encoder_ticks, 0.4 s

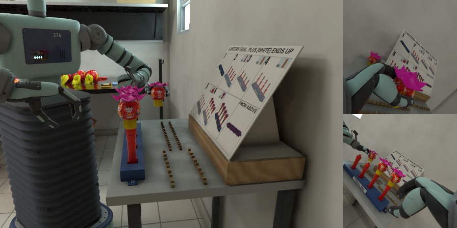R joints 91 60 -108 55 -12 69 75, 622 -247 957, -2 45 -89, 47 79 39, 30, tips 13 18 105, 18 60 105, 4 61 105. L joints 28 54 -50 126 123 78 -27, 515 183 936, 80 -59 -12, -59 -81 3, 51, tips 13 -7 105, 18 -70 106, 3 -71 106. Torso joints 230. Base. Camera 1096 -493 1107, -58 76 -28, 79 61 0
3089,2732,822,2671,1914,2829,2897,30,13,18,105,18,60,105,4,61,105,2366,2664,1475,3477,3445,2935,1737,51,13,-7,105,18,-70,106,3,-71,106,230,0,0,2048

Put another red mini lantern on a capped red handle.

3091,2734,822,2675,1914,2827,2898,30,13,17,105,18,60,105,4,60,105,2532,2510,1435,3497,3495,3134,1459,36,13,-19,104,17,-63,105,3,-66,105,229,0,0,2048
